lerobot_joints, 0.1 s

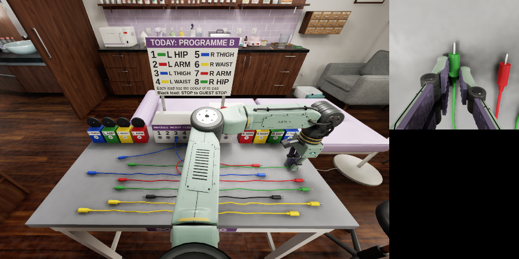R joints 0 99 87 90 -99 -91 1, 613 -405 22, 0 -3 -100, -100 2 0, 12. Torso joints 590. Base. Head 0 39. Camera 242 0 511, 78 0 -63, 0 -100 0
{"j1.pos": 0.2, "j2.pos": 98.9, "j3.pos": 87.4, "j4.pos": 89.9, "j5.pos": -98.8, "j6.pos": -90.6, "j7.pos": 0.6, "grip.pos": 10, "t1.pos": 590.1, "forward.pos": 0.0, "left.pos": 0.0, "turn_left.pos": 0.0, "pan.pos": -0.1, "tilt.pos": 39.0}

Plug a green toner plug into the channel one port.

{"j1.pos": 0.0, "j2.pos": 99.9, "j3.pos": 86.1, "j4.pos": 89.5, "j5.pos": -99.8, "j6.pos": -91.9, "j7.pos": -0.3, "grip.pos": 0, "t1.pos": 590.1, "forward.pos": 0.2, "left.pos": -0.1, "turn_left.pos": 0.0, "pan.pos": -0.1, "tilt.pos": 39.0}
